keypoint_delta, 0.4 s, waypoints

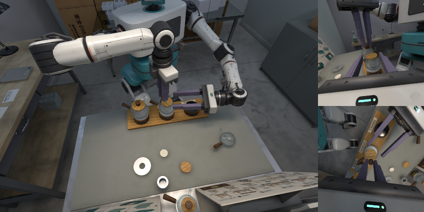R -3 468 413, -1 100 -1, 47 0 -88, 20. L 52 509 421, -99 13 8, 8 0 100, 63. Base. Camera 648, -4 79 61, 100 4 0

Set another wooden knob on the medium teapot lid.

R501504503504500497499500508 L500504498502496505499496505 B500500500
